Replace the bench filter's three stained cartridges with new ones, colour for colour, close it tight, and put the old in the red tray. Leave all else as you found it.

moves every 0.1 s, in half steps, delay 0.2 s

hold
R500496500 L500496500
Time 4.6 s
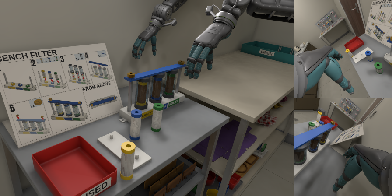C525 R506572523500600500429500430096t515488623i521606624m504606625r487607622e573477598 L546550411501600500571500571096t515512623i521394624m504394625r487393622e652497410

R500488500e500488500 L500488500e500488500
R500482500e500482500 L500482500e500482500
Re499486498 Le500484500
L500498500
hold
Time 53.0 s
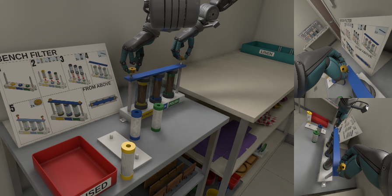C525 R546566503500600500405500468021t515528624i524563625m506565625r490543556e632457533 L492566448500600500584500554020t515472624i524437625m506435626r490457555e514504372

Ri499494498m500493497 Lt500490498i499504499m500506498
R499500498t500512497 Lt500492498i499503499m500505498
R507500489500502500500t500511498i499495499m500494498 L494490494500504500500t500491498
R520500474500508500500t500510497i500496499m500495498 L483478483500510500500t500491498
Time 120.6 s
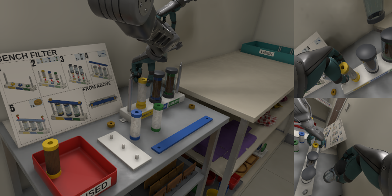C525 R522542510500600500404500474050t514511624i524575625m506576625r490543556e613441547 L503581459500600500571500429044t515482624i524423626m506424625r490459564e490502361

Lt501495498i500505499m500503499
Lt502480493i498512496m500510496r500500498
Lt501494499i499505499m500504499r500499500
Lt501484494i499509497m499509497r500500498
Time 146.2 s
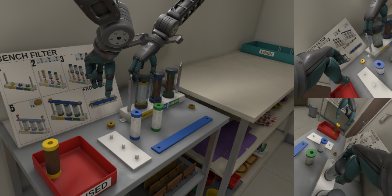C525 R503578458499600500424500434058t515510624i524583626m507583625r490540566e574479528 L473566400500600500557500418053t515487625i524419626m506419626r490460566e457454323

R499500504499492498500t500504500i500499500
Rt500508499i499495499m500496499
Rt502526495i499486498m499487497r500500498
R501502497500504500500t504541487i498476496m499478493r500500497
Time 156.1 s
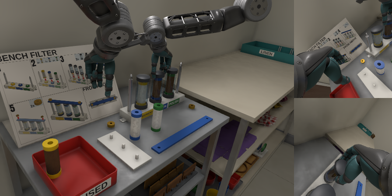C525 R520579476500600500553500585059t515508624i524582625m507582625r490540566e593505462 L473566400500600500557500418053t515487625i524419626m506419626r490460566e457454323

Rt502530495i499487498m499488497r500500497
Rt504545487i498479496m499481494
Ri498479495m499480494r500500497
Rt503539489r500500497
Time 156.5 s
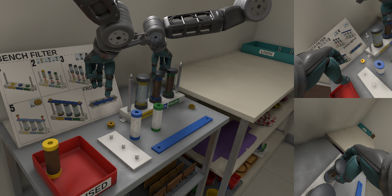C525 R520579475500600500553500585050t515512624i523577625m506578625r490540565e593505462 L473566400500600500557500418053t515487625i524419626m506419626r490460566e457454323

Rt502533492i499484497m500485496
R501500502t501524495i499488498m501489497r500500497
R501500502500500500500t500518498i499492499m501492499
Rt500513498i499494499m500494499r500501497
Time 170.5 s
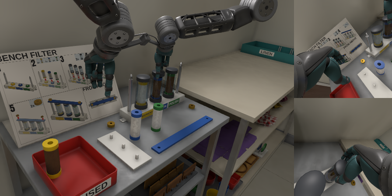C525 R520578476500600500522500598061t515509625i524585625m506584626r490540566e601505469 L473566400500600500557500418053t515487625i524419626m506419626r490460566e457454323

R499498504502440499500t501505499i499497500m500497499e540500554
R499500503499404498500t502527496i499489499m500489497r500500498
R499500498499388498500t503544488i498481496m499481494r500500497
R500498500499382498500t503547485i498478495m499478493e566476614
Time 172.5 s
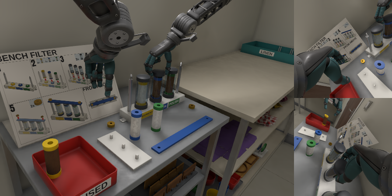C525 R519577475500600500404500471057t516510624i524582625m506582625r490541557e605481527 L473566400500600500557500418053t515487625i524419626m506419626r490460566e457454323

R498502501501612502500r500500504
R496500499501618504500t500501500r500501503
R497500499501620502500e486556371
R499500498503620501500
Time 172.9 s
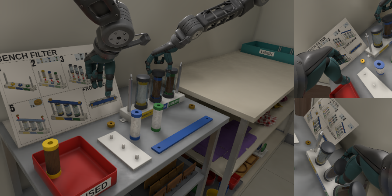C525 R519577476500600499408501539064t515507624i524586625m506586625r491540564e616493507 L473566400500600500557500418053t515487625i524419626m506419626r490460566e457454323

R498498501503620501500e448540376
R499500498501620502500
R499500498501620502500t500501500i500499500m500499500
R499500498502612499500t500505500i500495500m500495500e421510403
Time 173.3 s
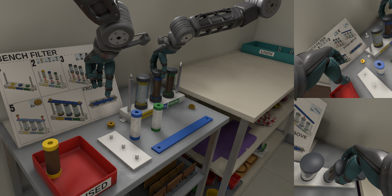C525 R520578476500600499466500594064t515507624i524586625m506586625r490541566e611502482 L473566400500600500557500418053t515487625i524419626m506419626r490460566e457454323

R501500496502596499500
R497498499502564499500t500504500i500495500m500495500
R499500498500530500500t500499500i500495500m500495500
Rt501512499i500495500m500495499r500500499
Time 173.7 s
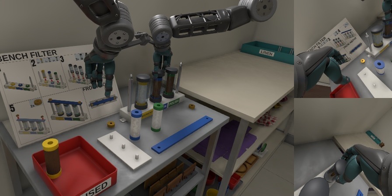C525 R520578476500600500541500591057t515510624i524582625m506582625r490541566e597505463 L473566400500600500557500418053t515487625i524419626m506419626r490460566e457454323

Rt503530494i499487498m500488496r500500497
R499500498500500500500t505547486i498480496m499481494
R500500500500494500500t505544487m499481494r499500497
R499498503500468500500i498477495m499479494r499500497
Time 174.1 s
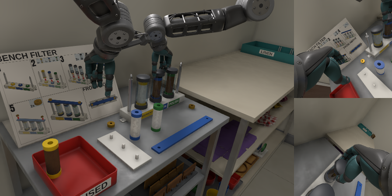C525 R520578475500600500552500585050t514513624i524578625m506578625r491541565e594505460 L473566400500600500557500418053t515487625i524419626m506419626r490460566e457454323

R499498503500436500500t504537489i498480496m500481495
R499498504499408498500t502530493i499485497m501485496r500501497e565498577
R499498503501392497500t501523496i499489499m501489498
R499498503502384499500t501517498i499492499m500492499r500501497e571480615
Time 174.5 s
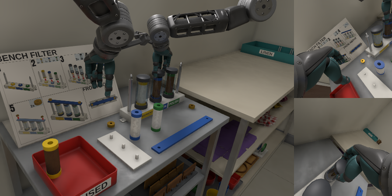C525 R520578475500600500533500594049t515514624i524578625m505578625r490541561e598505464 L473566400500600500557500418053t515487625i524419626m506419626r490460566e457454323

R499498503500382500500t500513498i499494499m500494499
R499498503499380498500t500510499i499495499m500495499r500501498
R500498500499380498500t499512499e534452626
R500498500499382498500t500518498i499491499m500493498
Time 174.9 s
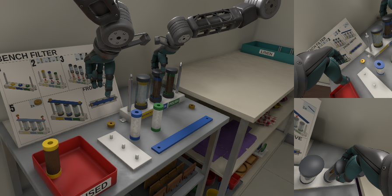C525 R519577475500600500457500590050t515512624i524578625m506578626r490542557e612502485 L473566400500600500557500418053t515487625i524419626m506419626r490460566e457454323

R501498502497384499500t500527495i499487498m500488497e494440625
R500498500497388499500t501530493i499485497m500486496
R501498502497394499500t501529494i498485498
R498498501497404499500t500527495i498486498m500487497e427436605
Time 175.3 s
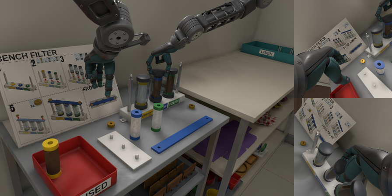C525 R519577475500600501405500530050t515513624i524578625m506578625r490543556e616492509 L473566400500600500557500418053t515487625i524419626m506419626r490460566e457454323

R499498503497418499500t500522496i499488498m500489497
R499498504499446498500t500510499i500495499m500496499
R499498504499476498500t500499500i500501500m500501500
R498498501499516498500t499497500i500503500m500503500e511508490
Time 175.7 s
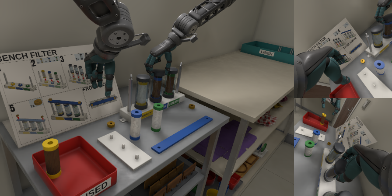C525 R519577475499600500407500463049t515513625i524578625m506578625r490543556e603480529 L473566400500600500557500418053t515487625i524419626m506419626r490460566e457454323

R498498501499552498500t499496500i500504500m500504500
R501500497500580500500t499494500i499506500m500506500r500499503e582558420
R502502499501592502500t500496500i499504500r500499505
R498500501501602504500t500499500r500499505
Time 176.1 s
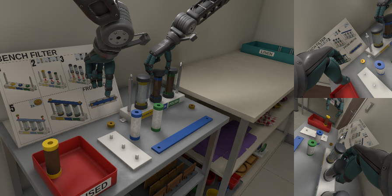C525 R519576475500600500405500468056t515510625i525582625m506581625r490543556e604480528 L473566400500600500557500418053t515487625i524419626m506419626r490460566e457454323

R498500501501612502500r500499505e535562384
R498500501501618502500r500499505
R498500501501620504500e488556377
R500500500503620501500
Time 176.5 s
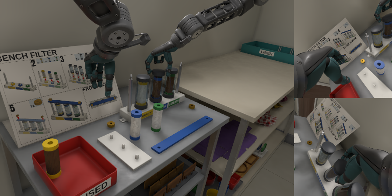C525 R519577475501600499406501535063t515507625i524586625m506586625r490541562e616492508 L473566400500600500557500418053t515487625i524419626m506419626r490460566e457454323

R500500500503620501500
R499500498501620502500e437532382
R501502497501620502500e422522400
R498500501502612499500t500510500i500495500m500495500
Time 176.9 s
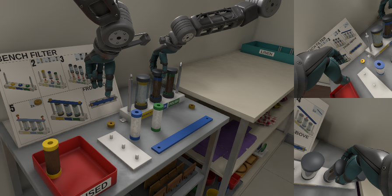C525 R519577476500600500463500593063t515508625i524586625m506586625r490541566e612502483 L473566400500600500557500418053t515487625i524419626m506419626r490460566e457454323

R499500498502598499500
R499500498500560500500t500498500i500495500m500495500
R499498503500496500500i500495500m500495500
R499498504501440497500t502506499i500497500m500497499e540500552
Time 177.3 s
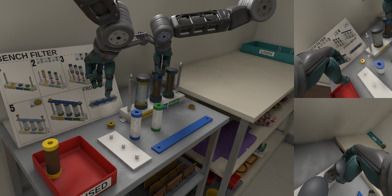C525 R520578475500600500538500593055t513512625i524582625m506582625r490541566e598505464 L473566400500600500557500418053t515487625i524419626m506419626r490460566e457454323

R502500499501404497500t502529495i499489499m500489497r500500498
R500500500499388498500t504545487i498481496m500482494r500500497
R501498502499382498500t503547484i498478495m500478493e569476616
R501498502499380498500t503545486i498477495m500477493r500500497
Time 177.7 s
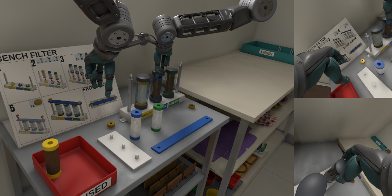C525 R520577475500600500511500599050t516512624i523578625m506578625r490541565e603505471 L473566400500600500557500418053t515487625i524419626m506419626r490460566e457454323

R499498503500380500500t501539489i498479496m500479494r500500497e544456629
R501498502499382498500t500533492i499484497m500484496
R501498502499382498500t499525495i499489498m500489497r500501497e508440624
R501498502497384499500t498517497i499492499m500492498
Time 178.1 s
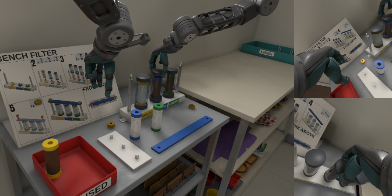C525 R519577475500600501434500575049t516513625i524577625m506578625r490541561e614499494 L473566400500600500557500418053t515487625i524419626m506419626r490460566e457454323

R501498502497390499500t498513498i499494499m500494499r500501497
R501498502497398499500t497509499i499495499m500495499e442436606
R501498502497408499500m500494499r500501498
R499498504499424498500t499508499i500495500m500494499r500501499
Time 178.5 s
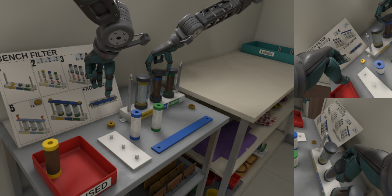C525 R519577475500600501400500505050t516513624i524578625m506579625r490542558e613487517 L473566400500600500557500418053t515487625i524419626m506419626r490460566e457454323

R499498504499454498500t500503500i500499500m500498500r500500501
R499498504499486498500t501499500i500501500m500501500
R500500500499526498500t500497500i500503500m500503500
R498500501500558500500t500494500i500505500m500505500
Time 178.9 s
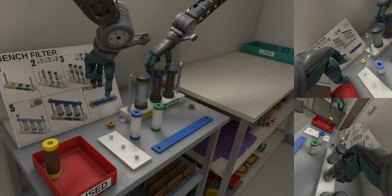C525 R519576475499600500411500455051t516512624i524579625m506579625r490543557e599476532 L473566400500600500557500418053t515487625i524419626m506419626r490460566e457454323

R501502497500582500500t499494500i499506500m500505500r500499504e582562415
R499500503501594502500t499497500i499504500r500499505
R496498501501604502500t499500500r500499505
R500500500501612502500r500499504e531560383
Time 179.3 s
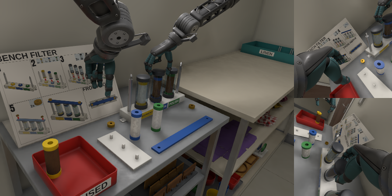C525 R519577475501600500401501485062t516507625i524585625m507585626r490542559e610484523 L473566400500600500557500418053t515487625i524419626m506419626r490460566e457454323

R497500499501618504500t500501500r500499503
R498500501503620503500t500501500e485556374
R499500498501620502500r500500501
R497498499501620502500
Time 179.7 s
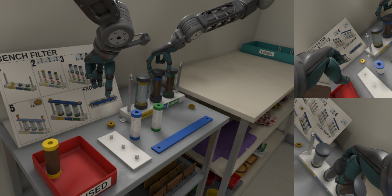C525 R519577476500600499418501557064t515507624i524586625m506586625r490540565e617495501 L473566400500600500557500418053t515487625i524419626m506419626r490460566e457454323

R499500498501620502500e435530377
R499500498503620501500i500499500m500499500
R499500498502612499500t500505500i500495500m500495500
R499500496500596500500e426504424
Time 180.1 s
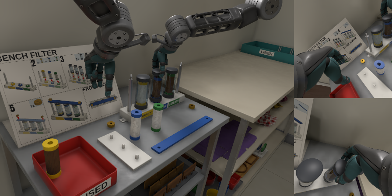C525 R520577476500600499486501599063t515507624i524586625m506586625r490540566e608504476 L473566400500600500557500418053t515487625i524419626m506419626r490460566e457454323

R499500498500566500500i500495500m500495500
Rt500498500i500495500m500495500
Rt501512499i500495500m500495499r500500499
R500500500502500499500t503531494i499488498m499488496r500500497
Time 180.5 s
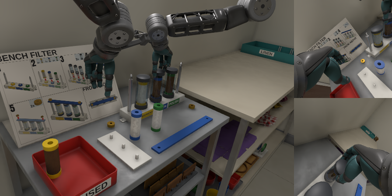C525 R520577475499600500550500587055t515511624i523581625m506581625r490540566e595505460 L473566400500600500557500418053t515487625i524419626m506419626r490460566e457454323

Rt505547485i498480495m499480493
Rt504544487r500500497
R501498502500492500500t503535491i498484497m500484495r500500497
R501498502500460500500t503531493i499486498m500487496
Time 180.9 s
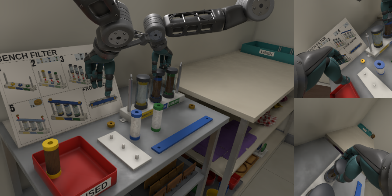C525 R520577475500600500553500585049t515514624i524578625m506578625r490540563e594505460 L473566400500600500557500418053t515487625i524419626m506419626r490460566e457454323

R501498502499426498500t502524496i499491499m500491498r500501497
R501498502499400498500t501516498i500494500m501494499e571496585
R499498503501388497500t499511498i499496499m501496499r500501497
R499498503500382500500t499508499i500498499m501498499
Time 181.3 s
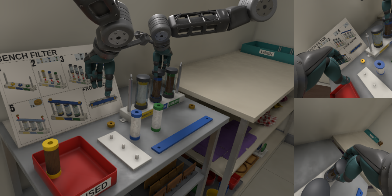C525 R520577475500600500530500596049t516514624i524578625m506578625r490541560e600505464 L473566400500600500557500418053t515487625i524419626m506419626r490460566e457454323

R499498503500380500500t499511499i499496499m500496499r500501498e561466623
R501498502500380500500t499519497i499492499m500492498
R499498503499380498500t500530494i499486498m500486497r500501500e529450630
R501498502499380498500t501534492i499484498m500485496r500501500
